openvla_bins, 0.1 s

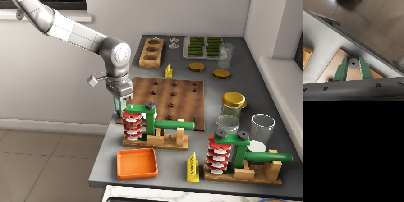R -109 35 980, 1 83 55, -54 -46 70, 26. Base. Camera 596, -1 -83 -55

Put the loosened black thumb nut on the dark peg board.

128 128 128 128 128 128 43 128 128 128
